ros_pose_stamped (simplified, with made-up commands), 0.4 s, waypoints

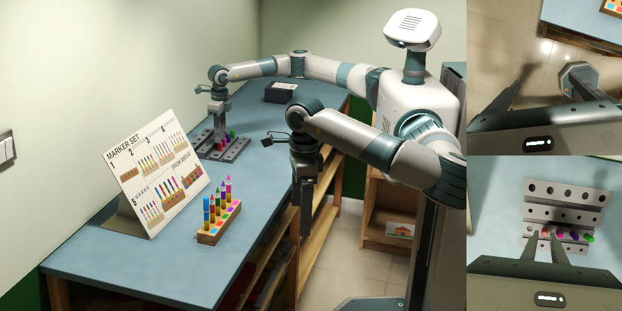R 622 -504 869, 0 0 -100, -40 -92 0, 29. L 445 452 1082, 0 0 -100, 0 -100 0, 128. Base. Camera 655 1699 1836, -3 -90 -43, -100 4 0
right_pose: {position: {x: 0.6223, y: -0.5043, z: 0.8690}, orientation: {x: 0.979, y: -0.203, z: -0.001, w: 0.000}}
right_gripper: {position: 0.0294}
left_pose: {position: {x: 0.4455, y: 0.4521, z: 1.0821}, orientation: {x: 1.000, y: 0.000, z: -0.001, w: 0.000}}
left_gripper: {position: 0.1280}
base: {forward: 0.0000, left: 0.0000, turn_left: 0.000}

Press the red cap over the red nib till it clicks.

right_pose: {position: {x: 0.6223, y: -0.5040, z: 0.8347}, orientation: {x: 0.979, y: -0.203, z: -0.001, w: 0.001}}
left_pose: {position: {x: 0.4454, y: 0.4519, z: 1.0822}, orientation: {x: 1.000, y: 0.000, z: 0.000, w: 0.000}}
